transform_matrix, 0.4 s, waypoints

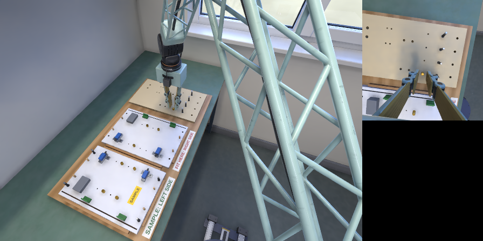R 652 529 72, 0 0 -100, 0 -100 0, 26. Camera 50 238 750, 59 24 -77, 38 -93 0
matrix: 1.000 0.000 0.000 0.652 0.000 -1.000 0.001 0.529 0.000 -0.001 -1.000 0.072; gripper: 0.026

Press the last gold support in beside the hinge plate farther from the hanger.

matrix: 1.000 0.000 0.000 0.651 0.000 -1.000 0.001 0.529 0.000 -0.001 -1.000 0.058
